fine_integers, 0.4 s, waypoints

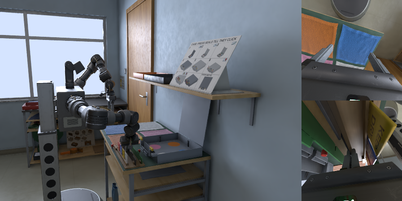R 356 -406 817, 2 50 -87, -100 4 0, 2. L 373 102 986, 0 0 -100, 0 100 0, 110. Base. Camera -53 -1699 1381, 40 90 -17, 91 -40 1
35626,-40628,81673,-18789,19653,5039,210,37323,10232,98645,4,-31410,-7,11000,0,0,0

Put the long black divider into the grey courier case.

36464,-40561,89647,-18775,19673,5006,295,37324,10237,98639,3,-31410,-6,11000,12,0,0
